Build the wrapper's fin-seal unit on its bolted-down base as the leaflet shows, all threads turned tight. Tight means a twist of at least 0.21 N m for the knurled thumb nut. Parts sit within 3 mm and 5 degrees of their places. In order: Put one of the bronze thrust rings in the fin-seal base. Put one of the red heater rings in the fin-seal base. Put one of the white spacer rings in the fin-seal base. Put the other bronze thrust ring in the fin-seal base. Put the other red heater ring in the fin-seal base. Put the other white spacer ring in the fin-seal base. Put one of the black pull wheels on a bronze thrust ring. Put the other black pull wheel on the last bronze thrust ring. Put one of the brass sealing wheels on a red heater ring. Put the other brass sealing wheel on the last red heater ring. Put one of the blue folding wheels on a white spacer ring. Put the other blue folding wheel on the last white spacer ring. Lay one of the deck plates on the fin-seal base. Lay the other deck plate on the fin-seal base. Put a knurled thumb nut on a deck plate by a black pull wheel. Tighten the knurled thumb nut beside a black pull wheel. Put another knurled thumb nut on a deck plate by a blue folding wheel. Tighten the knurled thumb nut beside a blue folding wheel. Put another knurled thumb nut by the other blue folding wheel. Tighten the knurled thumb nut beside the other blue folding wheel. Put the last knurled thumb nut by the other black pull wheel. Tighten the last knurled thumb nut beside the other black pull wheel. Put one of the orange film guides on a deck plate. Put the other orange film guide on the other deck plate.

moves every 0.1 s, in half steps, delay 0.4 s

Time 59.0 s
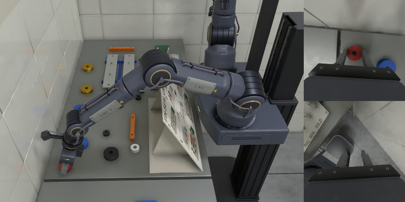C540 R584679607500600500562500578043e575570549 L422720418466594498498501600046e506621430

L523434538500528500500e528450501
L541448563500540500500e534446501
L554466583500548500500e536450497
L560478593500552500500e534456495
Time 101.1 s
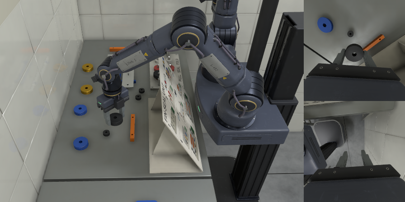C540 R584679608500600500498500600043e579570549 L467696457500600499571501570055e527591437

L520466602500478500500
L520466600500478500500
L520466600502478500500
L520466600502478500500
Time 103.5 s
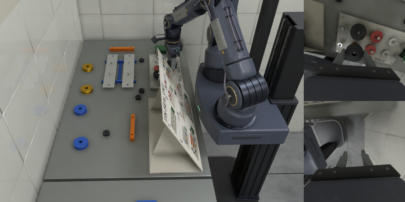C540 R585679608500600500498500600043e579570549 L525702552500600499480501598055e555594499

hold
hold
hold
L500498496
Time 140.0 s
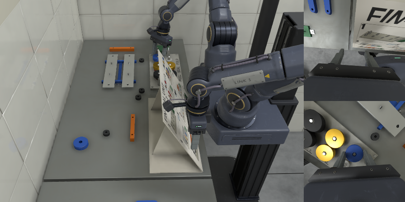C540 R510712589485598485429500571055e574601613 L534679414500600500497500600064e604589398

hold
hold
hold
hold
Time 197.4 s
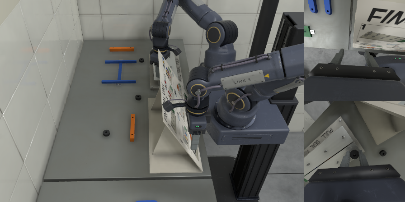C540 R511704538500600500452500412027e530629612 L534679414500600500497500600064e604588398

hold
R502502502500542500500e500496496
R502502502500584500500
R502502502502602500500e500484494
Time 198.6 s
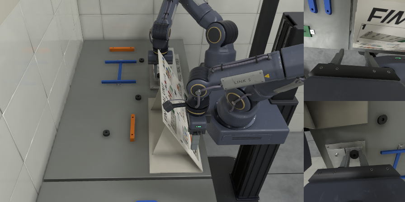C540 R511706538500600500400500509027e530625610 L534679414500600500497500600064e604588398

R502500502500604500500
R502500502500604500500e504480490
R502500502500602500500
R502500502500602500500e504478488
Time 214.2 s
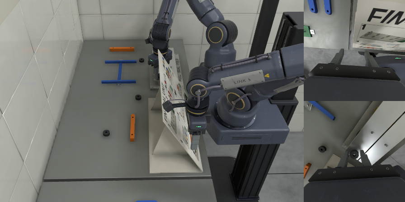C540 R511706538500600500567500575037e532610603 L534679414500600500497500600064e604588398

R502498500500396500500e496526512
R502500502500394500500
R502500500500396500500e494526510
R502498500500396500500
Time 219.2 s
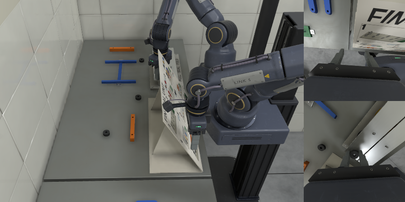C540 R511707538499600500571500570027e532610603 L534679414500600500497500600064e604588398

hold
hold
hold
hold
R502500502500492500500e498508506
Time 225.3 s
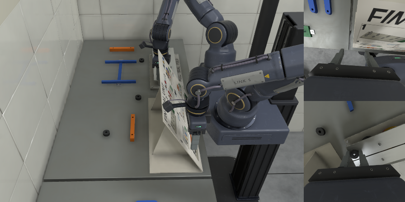C540 R511707538500600500528500596027e532615606 L534679414500600500497500600064e604588398

R502498502500514500500
hold
hold
R502498502500532500500e500498498
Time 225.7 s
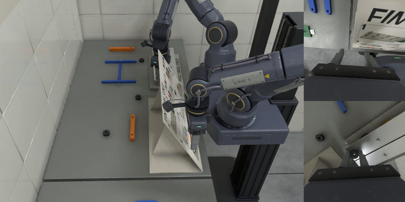C540 R511707538500600500547500588026e532613605 L534679414500600500497500600064e604588398

R502498502500560500500
R502498502500546500500
R502498502502520500500
hold
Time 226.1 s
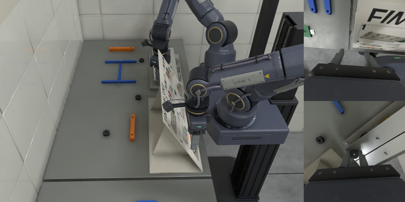C540 R511707538500600500552500585025e532612604 L534679414500600500497500600064e604588398

hold
R502498502500502500511
hold
hold
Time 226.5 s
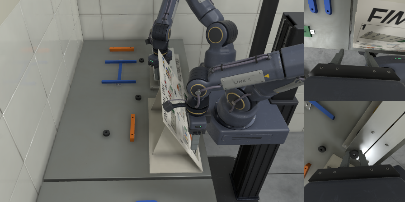C540 R511707538500600500572500569026e532610603 L534679414500600500497500600064e604588398

hold
hold
hold
R502496500
R502478500500498500500
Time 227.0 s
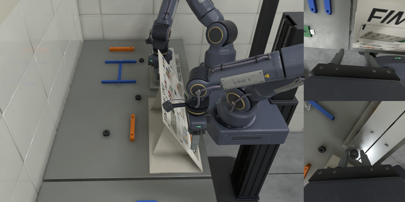C540 R511707538500600500573500569037e532610603 L534679414500600500497500600064e604588398

R500458506500492500500e528482507
R491456528500472500500e544488523
R479468554500450500500e555498535
R471488577500436500500e555514545
R468506589500430500500e549530547
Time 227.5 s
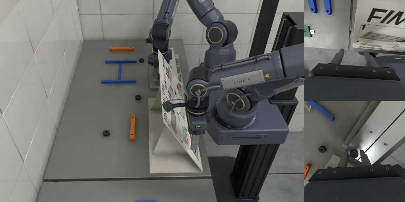C540 R511705538500600500573500569037e533609603 L534679414500600500497500600064e604588398

R464516595500426500500e543538547
R466522591500426500500e535542539
R466524591500426500500e529544535
R466524591502428502500e525544530
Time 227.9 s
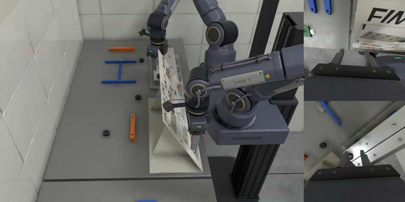C540 R507698548500600500547500588037e544609610 L534679414500600500497500600064e604588398

R466524589502428502500e520542526
R468522583502430500500e514542522
R471520577502436500500
R475516562500448502500
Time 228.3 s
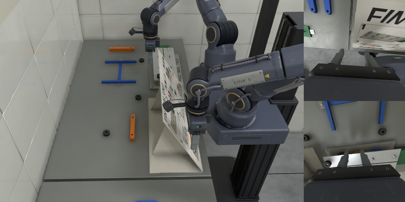C540 R499703568500600499494501600037e552618619 L534679414500600500497500600064e604588398

R481514550500458502500
R487510538502468500500
R492504520502482500500
hold
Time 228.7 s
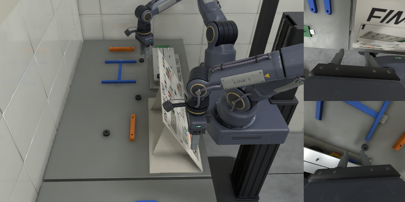C540 R491707586500600499447501585037e556627624 L534679414500600500497500600064e604588398

hold
R502498500
R502502500500500500505
R502516496e498516504
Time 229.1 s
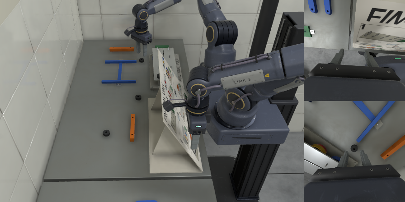C540 R488710595500600500428501570037e556630625 L534679414500600500497500600064e604588398

R500530494e492522504
R500538496e490526504
R502538498e492526504
R502530500
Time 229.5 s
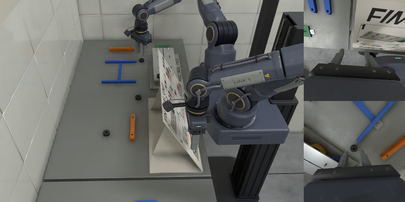C540 R488711595500600500428500569037e556630625 L534679414500600500497500600064e604588398

R502520500
R502510498
R502502498
hold
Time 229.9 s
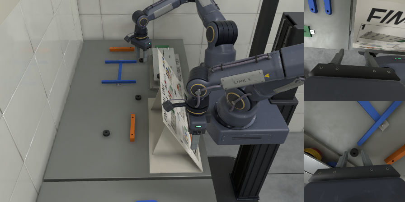C540 R488719594501600500428501569042e555635626 L534679414500600500497500600064e604588398

hold
R502498500500500502460
R502498500500500502460
R502498500500500500460
hold
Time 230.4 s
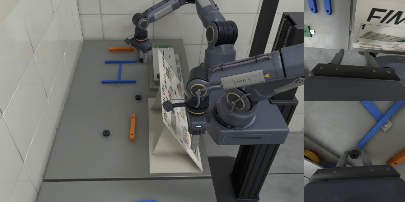C540 R488721594500600500428500569042e554637627 L534679414500600500497500600064e604588398

R500498500500500500472
hold
hold
hold
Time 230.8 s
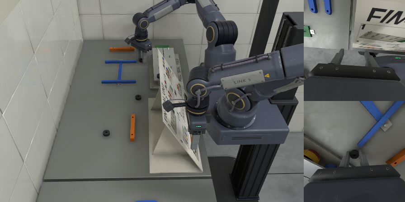C540 R488721594500600500428500569027e555637627 L534679414500600500497500600064e604588398

R502488498
R502468498
R504450500500492500500
R506444502500480500500e512472496
R508448502500462500500e518480500
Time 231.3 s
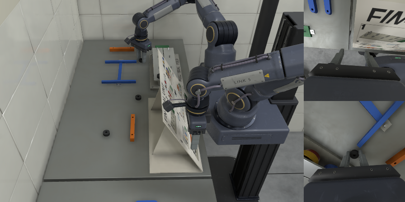C540 R488721594500600500428500569027e554637627 L534679414500600500497500600064e604588398

R516456506500444500500e524484502
R524466508500434500500e530488503
R528470509500430500500e536490505
R530474511500432500500e536494505
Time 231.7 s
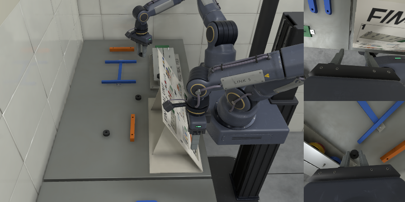C540 R488710594500600500421500561027e556632626 L534679414500600500497500600064e604588398

R534476511500430500500e540494505
R534478513500430500500e538496503
R536480513500430500500e540498503
R536482513500430500500e540502503
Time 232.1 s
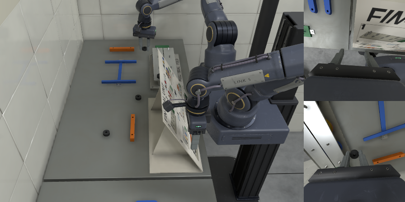C540 R492704596500600500403500523027e562629626 L534679414500600500497500600064e604588398

R538484513500430500500e542504503
R538490513500430500500e542508503
R536498513500432500500e540510503
R530510511500438500500e532518505
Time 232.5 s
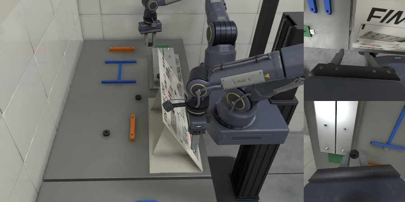C540 R500699599500600499406499465027e571628627 L534679414500600500497500600064e604588398

R518524506500452500500e518526508
R508526502500468500500
R502514500500486500500
hold
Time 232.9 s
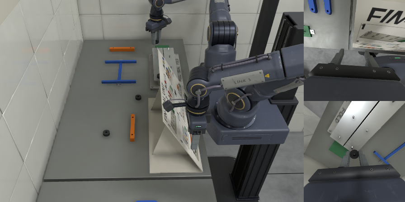C540 R507697602500600500432500427027e580629628 L534679414500600500497500600064e604588398

hold
hold
hold
hold
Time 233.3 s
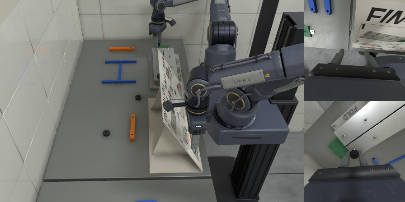C540 R509702603500600499452499412027e582633629 L534679414500600500497500600064e604588398

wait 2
R502500498
R502504498
R502510500
R502512500
R502510498
R500510498
R500510500
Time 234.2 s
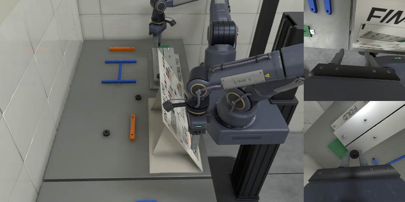C540 R509702603500600499452499412027e582634629 L534679414500600500497500600064e604588398

R500508500
R502504500
hold
hold
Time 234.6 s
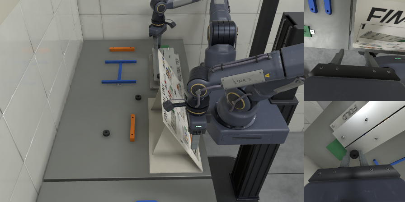C540 R509705603500600499452499412027e582635630 L534679414500600500497500600064e604588398

R502502500500542500500e498496498
R502502500500586500500
R502502500500604500500e500484496
R502502500500604500500
R502502500500606500500e496482494
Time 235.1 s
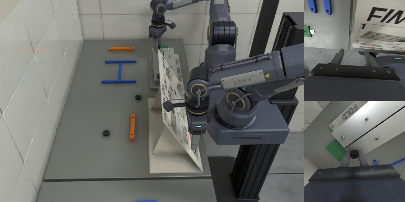C540 R509706603500600499452499412027e582635630 L534679414500600500497500600064e604588398

R502502500500606500500
R502502500500604500500e496482494
R502502500500606500500
R502502500500606500500e496484494
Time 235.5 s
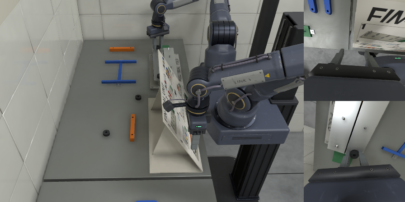C540 R509706603500600499407499462027e582632629 L534679414500600500497500600064e604588398

R502502500500604498500
R502502500500604498500e492478492
R502502500500606500500
R502502500500604500500e492476490
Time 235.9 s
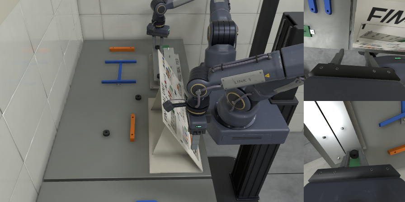C540 R509706603499600500408499538027e581627627 L534679414500600500497500600064e604588398

R502502500500606498500
R502502500500604500500e492478490
R502502500500606500500
R502502500500602500500e490478488
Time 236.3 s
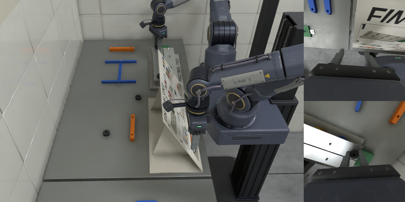C540 R509706603499600500460500592027e580622626 L534679414500600500497500600064e604588398

R502502500500604500500
R502502500500604500500e490476486
R502502500500604500500
R502502500500606500500e490476486
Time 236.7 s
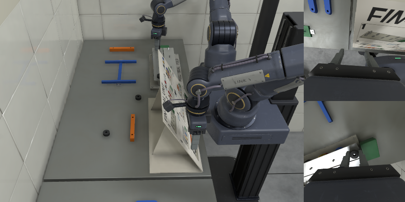C540 R509706603500600500536500593027e578616623 L534679414500600500497500600064e604588398

R502502500500604500500
R502500500500606500500e488476484
R502502500500602500500
R502500500500604500500e488478484
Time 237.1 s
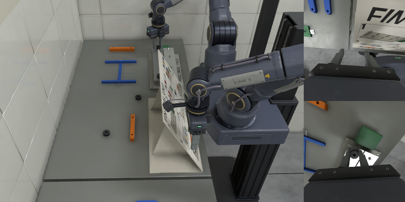C540 R509706603500600500591500542027e576611620 L534679414500600500497500600064e604588398

R502500500500602500500
R502500500500604500500e488478482
R500500500500596500500
R500500500500560500500
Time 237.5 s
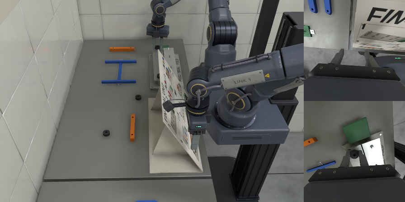C540 R509706603500600500597500475027e574605616 L534679414500600500497500600064e604588398

R500500500500520500500
hold
hold
R502500500500500500510
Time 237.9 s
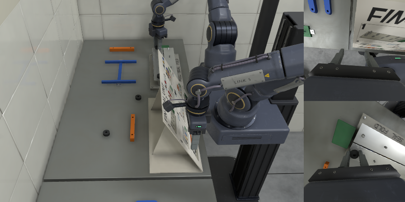C540 R509706603500600500545500411027e571600613 L534679414500600500497500600064e604588398

hold
hold
hold
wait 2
R500500500500492500500
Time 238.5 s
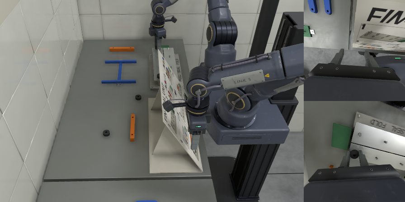C540 R509706603500600500537500407027e571600612 L534679414500600500497500600064e604588398

R500500500500456500500e508514512
R500498498500418500500
R502498500500398500500e514524520
R502500500500394500500
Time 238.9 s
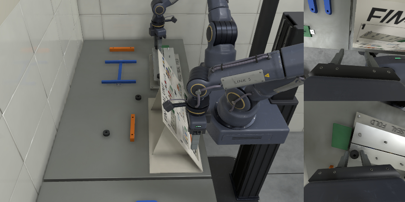C540 R510706603501600500537500407037e571600612 L534679414500600500497500600064e604588398

R502500500500396500500e514526520
R502500498500396500500
R502500498500394500500e512528520
R502498500500396500500
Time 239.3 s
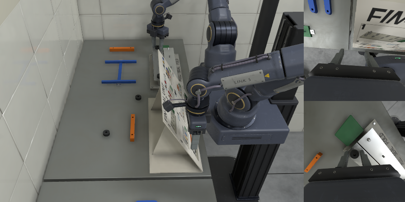C540 R509706603501600500578500438037e573603615 L534679414500600500497500600064e604588398

R500498500500394500500e512530518
R500500500500396500500
R502500500500394500500e510530516
R502498500500396500500
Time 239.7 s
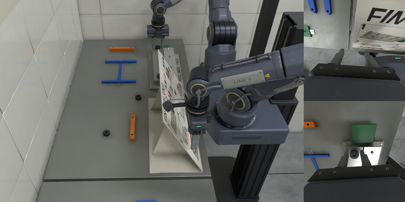C540 R509706603500600500598500520037e575609619 L534679414500600500497500600064e604588398

R502500500500394500500e508528514
R500500500500396500500
R500500498500394500500e506528512
R502498498502396500500
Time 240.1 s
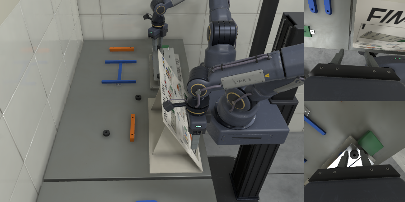C540 R509706603500600500563500578037e578615622 L534679414500600500497500600064e604588398

R502498500500396500500e504528510
R502500500500396500500
R500500500500394500500e504528510
R500498498500396500500
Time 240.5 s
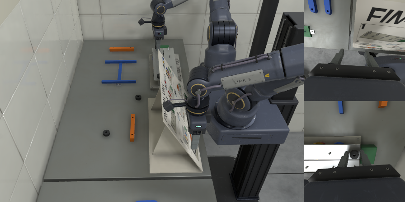C540 R509706603500600500480500598037e579620625 L534679414500600500497500600064e604588398

R502498498500396500500e504524508
R502500498500394500500
R502500500500394500500e504524508
R500500500500396502500
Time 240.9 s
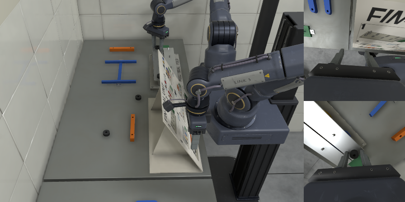C540 R509706603500600500416500555037e581626627 L534679414500600500497500600064e604588398

R500498500500394502500e506522506
R502498498500394500500
R502500500502396500500e500520504
R500500500500404500500
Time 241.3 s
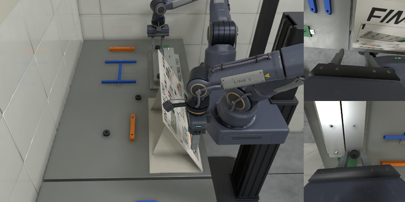C540 R509706603500600499402500480037e581631629 L534679414500600500497500600064e604588398

R502498498500438500500
hold
hold
R500500500500500500500
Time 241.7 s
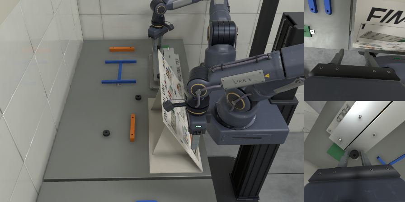C540 R509706603500600500445500417037e582635630 L534679414500600500497500600064e604588398

hold
hold
R502498500500500500463
hold
hold
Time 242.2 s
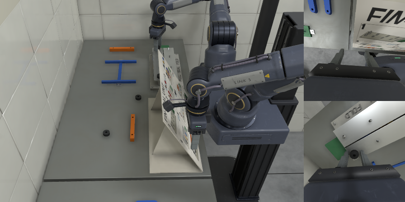C540 R509706603500600500461500408037e582636630 L534679414500600500497500600064e604589398

hold
hold
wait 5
R502500500500508500500
R502500500500542500500e500498500
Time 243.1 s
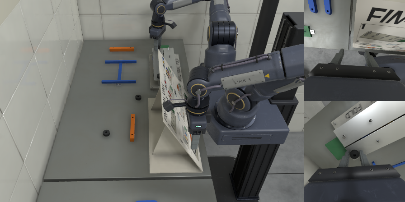C540 R509706603500600500461500408027e582636630 L534679414500600500497500600064e604589398

R502500500500582500500
R502500500500600500500e498486496
R502500500500602500500
R502500500500604500500e500484496
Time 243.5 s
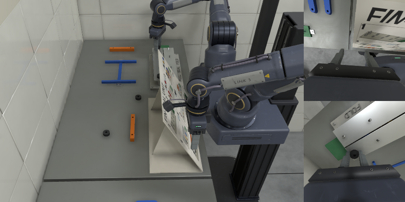C540 R509706603500600500455500411027e582636630 L534679414500600500497500600064e604589398

R502500500500602500500
R502500500500604500500e496482494
R502500500500604500500
R500500500500602500500e496480494
